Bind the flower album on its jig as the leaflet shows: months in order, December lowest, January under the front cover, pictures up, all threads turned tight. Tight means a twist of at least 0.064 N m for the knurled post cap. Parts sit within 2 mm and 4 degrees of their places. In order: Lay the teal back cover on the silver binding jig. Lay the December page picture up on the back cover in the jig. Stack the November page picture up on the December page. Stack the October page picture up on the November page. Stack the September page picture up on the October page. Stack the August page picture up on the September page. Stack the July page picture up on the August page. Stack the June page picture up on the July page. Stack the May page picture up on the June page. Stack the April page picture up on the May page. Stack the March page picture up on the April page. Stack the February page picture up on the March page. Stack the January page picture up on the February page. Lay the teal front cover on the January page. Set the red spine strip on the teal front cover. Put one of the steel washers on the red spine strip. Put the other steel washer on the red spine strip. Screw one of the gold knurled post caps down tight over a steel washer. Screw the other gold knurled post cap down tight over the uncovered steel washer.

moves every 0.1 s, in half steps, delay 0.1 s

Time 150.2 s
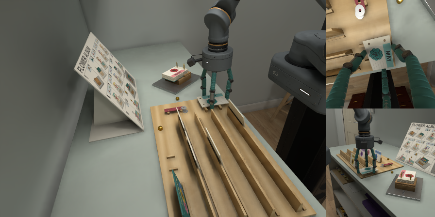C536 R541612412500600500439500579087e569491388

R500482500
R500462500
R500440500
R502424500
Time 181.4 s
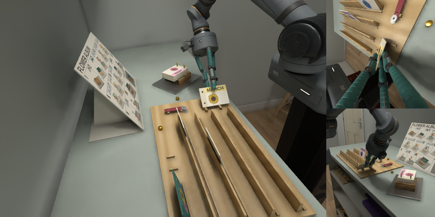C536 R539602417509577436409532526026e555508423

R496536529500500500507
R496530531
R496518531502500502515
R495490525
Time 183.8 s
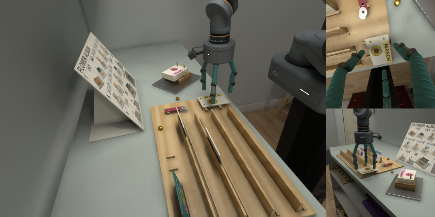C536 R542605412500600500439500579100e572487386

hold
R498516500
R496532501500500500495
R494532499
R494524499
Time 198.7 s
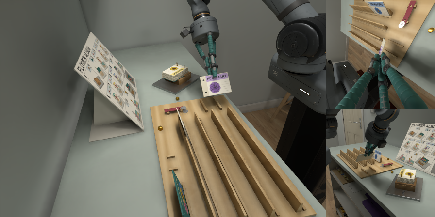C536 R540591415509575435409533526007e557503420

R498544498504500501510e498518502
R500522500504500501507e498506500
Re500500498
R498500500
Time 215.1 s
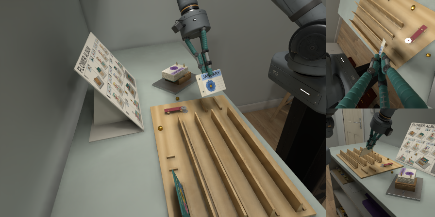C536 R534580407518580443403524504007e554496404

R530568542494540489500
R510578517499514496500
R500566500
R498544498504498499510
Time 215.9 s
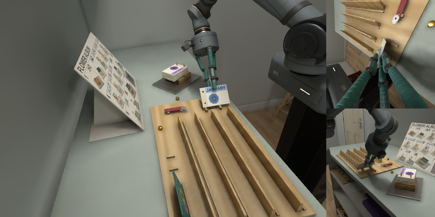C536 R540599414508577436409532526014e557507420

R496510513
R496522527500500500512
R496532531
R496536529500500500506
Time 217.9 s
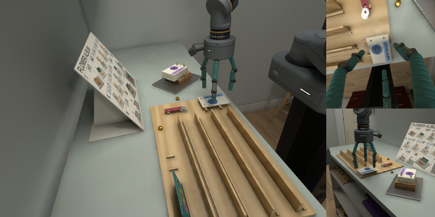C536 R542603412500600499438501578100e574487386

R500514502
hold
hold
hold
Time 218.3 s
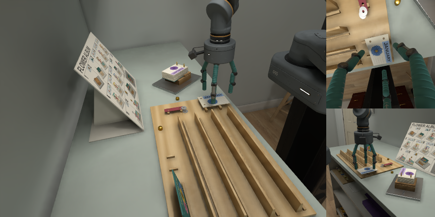C536 R542605412500600500439500579100e573487386

hold
R498516500
R496530499502500500495
R494532499
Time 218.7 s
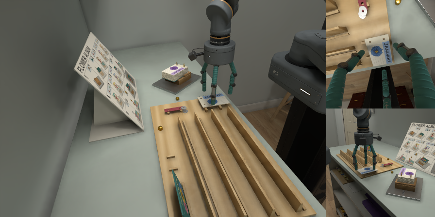C536 R542608412500600500439500579100e573488386

R494524499
R498514500500500500500
hold
R500500500
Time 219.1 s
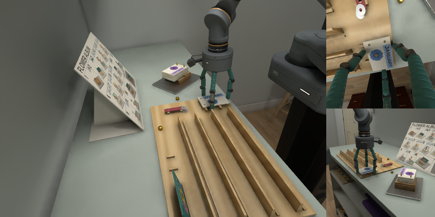C536 R541612412500600500439500579095e569491388

R500498500500500500481
hold
R500500500
hold
hold
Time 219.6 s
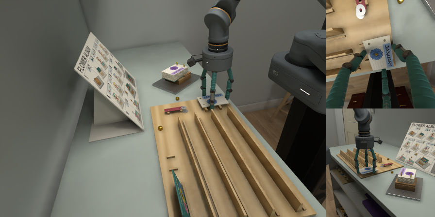C536 R541612412500600500439500579088e569491388

hold
hold
hold
R500484500
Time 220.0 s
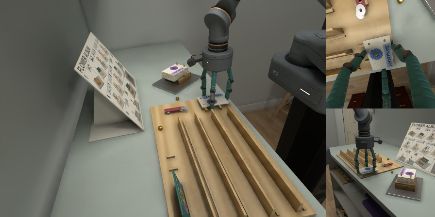C536 R541612412500600500439500579087e569491388

R500462500
R500438500
R500422500
R500416498
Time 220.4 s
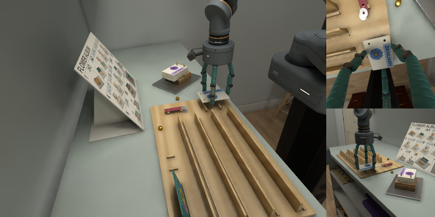C536 R541604412500600501439499579087e573487385

R500420498
R500436500
R500456502
R498478502
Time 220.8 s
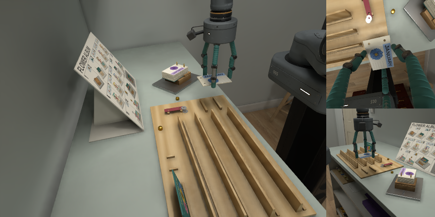C536 R541587411500600501439499579087e580480379

hold
hold
hold
R493500509500480500500
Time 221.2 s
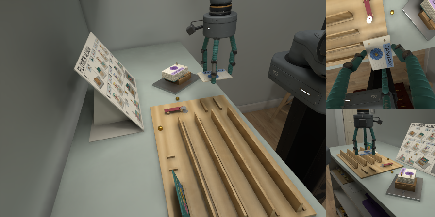C536 R541584411500600500439500579087e580480378

R487500520500456500500
R478500531500438500500e483514521
R475500538500426500500
R475500540500418500500
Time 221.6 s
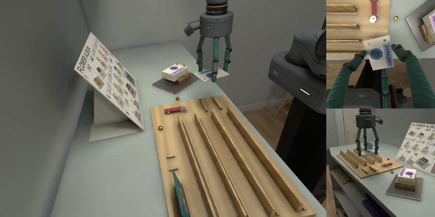C536 R537584416501600500415500552087e576482382

R473500540500416502500
R471500540500418502500
R473500540500418500500
R473500540500416500500
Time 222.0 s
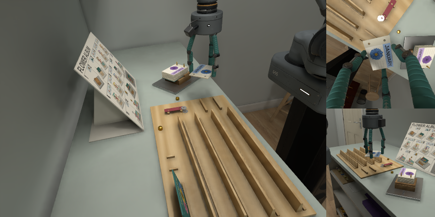C536 R532584424500600500400500500087e571484387

R473500540500416502500
R473500540500418502500
R473500540500418500500e474522530
R471500540502416500500e473520528
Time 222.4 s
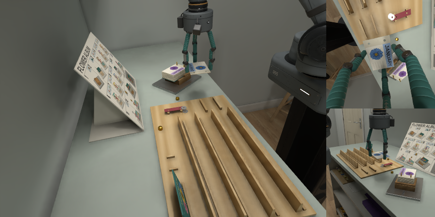C536 R526584434500600500424500435087e563488395

R473500540502416502500
R473500540500418502500
R473500540500418500500
R473500540500418500500
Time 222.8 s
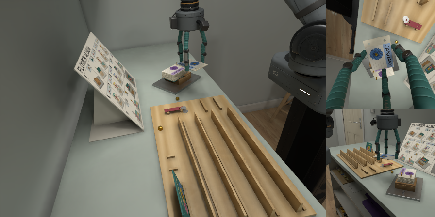C536 R521584442500600500470500404087e559490400

R473500538500416500500
R473500538500416502500
R473500540502418502500
R473500540502418500500
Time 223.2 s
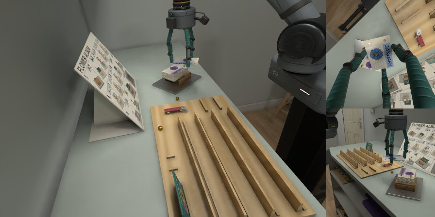C536 R515584450500600500533500406087e552493407

R471500540500418500500
R471500540500416500500e475516536
R475504540500420502500e480518533
R480522531500436502500
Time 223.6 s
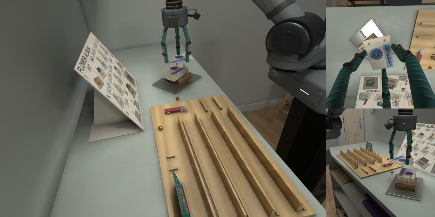C536 R509585459501600500582499443087e546496415

R485540520500458502500
R491544511502478502500
R499534504
R502518498
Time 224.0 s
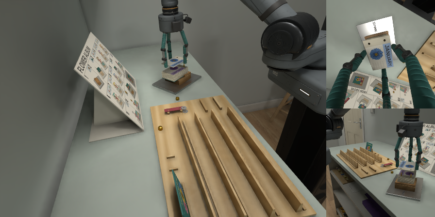C536 R505592464500600500597500475087e542500420

R502506498500500500500
R500500500
hold
hold
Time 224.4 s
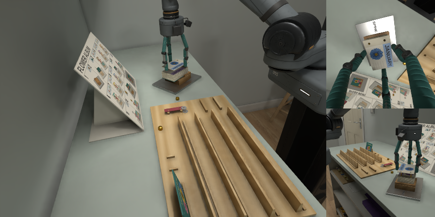C536 R506594464500600500597500476087e542501420

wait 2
R498502500
R496506501
R496510501
R498512500
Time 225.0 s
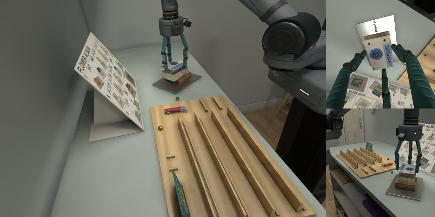C536 R505594464500600500597500475087e542501421

R500516500
R500518500
R500512500
hold
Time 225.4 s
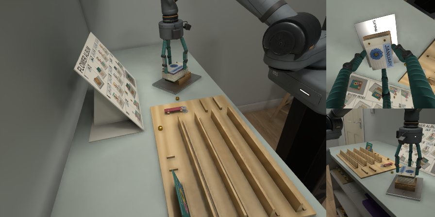C536 R505598464500600500597500475087e541503421

hold
hold
R500500500498500498511
hold
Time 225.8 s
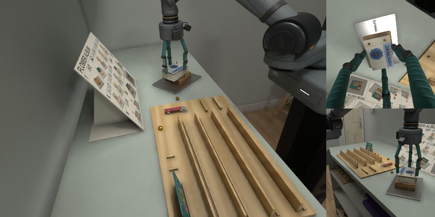C536 R505598464500600500597500475087e541503421

R498500500500500500500
hold
hold
hold
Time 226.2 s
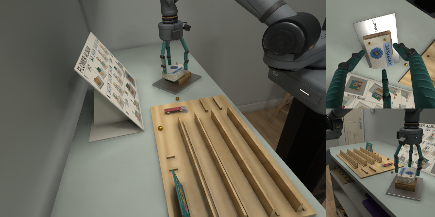C536 R505598464500600500597500475098e541503422

hold
R502480498
R500460488500504500495
R498458454502514500500
R495470416502526498489
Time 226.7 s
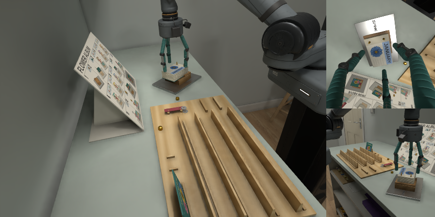C536 R505594463500600500597500474098e542501420

R495484388504534497500e515482415
R494494380503538496491
R493498376503540496500
R494498378504540497492
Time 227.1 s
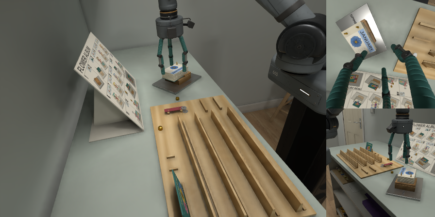C536 R503590438502600502586500449081e546495399

R493498376502538498500
R495498376502538498492
R493498376501540496500
R493498376501540496491e507506432
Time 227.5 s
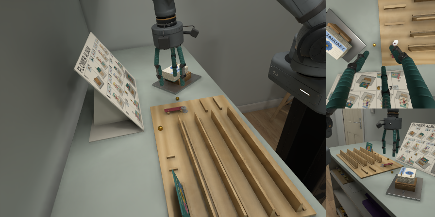C536 R502589414504600504570500429072e548493386

R493498376502538498500
R493498376504538497491
R493498376504540497500
R492500378502540498492
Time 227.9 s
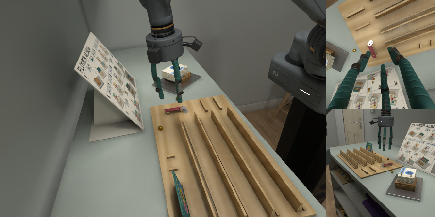C536 R500589383508600505542501409057e549495368

R494498378502540498500
R493496376502540498492
R493498374502538500500e490526439
R493500376502538500491e488532439
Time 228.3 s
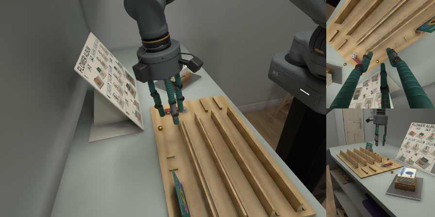C536 R498588356512599505513504401046e547499354

R493498376502540500500e482534440
R491498376502540498491
R492498378502538498500
R490498384502536500494
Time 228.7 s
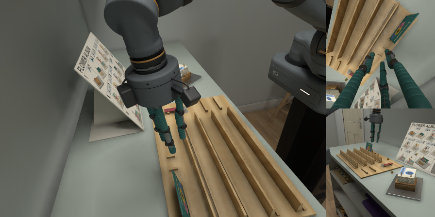C536 R496588329515599505484507402033e541507341

R493500400500532500500
R496504424500524500500
R497514460498514500500
R498520488
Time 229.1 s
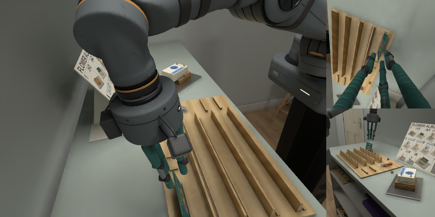C536 R496588310516599504465509407030e537513334

R500514500
hold
hold
R498500502
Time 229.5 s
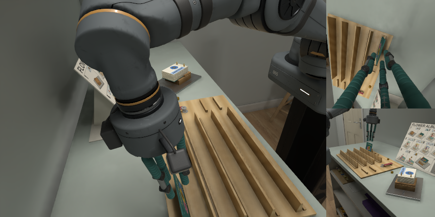C536 R496591309516599502463508408030e537515333

hold
hold
hold
R500518500
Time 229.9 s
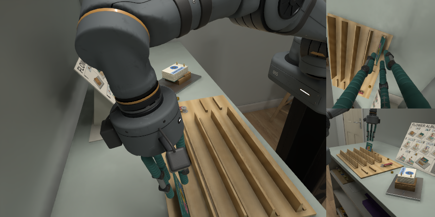C536 R495591309516599502463508408030e537515333

R500534500500500498500
R504538499
R504534501500500500488e507520495
R512518500500500502500
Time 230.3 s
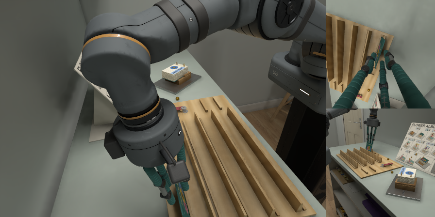C536 R496598309517598502463509408030e537518333

R516504502501500504500
hold
R502498502
hold
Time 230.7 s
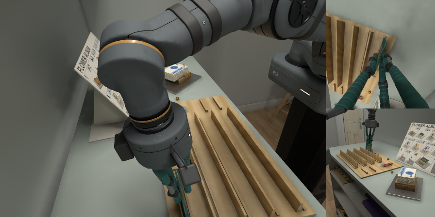C536 R498599309515599502463508408018e541518332

R500500500500500500482
hold
hold
hold
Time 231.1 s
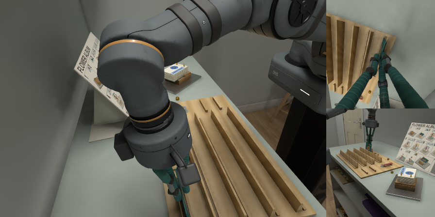C536 R498599309515599502463508408009e541518332

hold
hold
hold
hold
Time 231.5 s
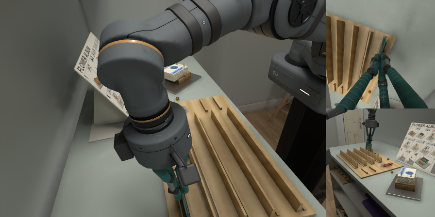C536 R498599309515599502463508408007e541518332

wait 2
R500478500
R500454500
R500424502
R505408507500502498500
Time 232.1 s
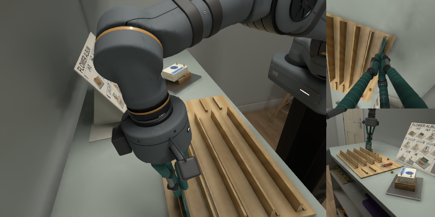C536 R498594309515599502463508408007e541515332

R515420538497516494500
R530448573492530489500
R542476599490540485500
R547496611490546483500e530470575
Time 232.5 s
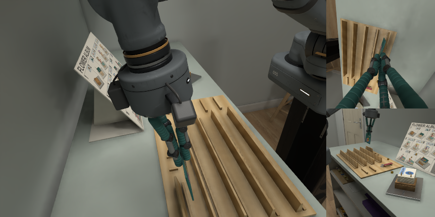C536 R501578317518598497453506412007e544504340

R545506613491548481500e529476577
R545506613491546481500e523478578
R545506613490546483500
R546506615490548483500
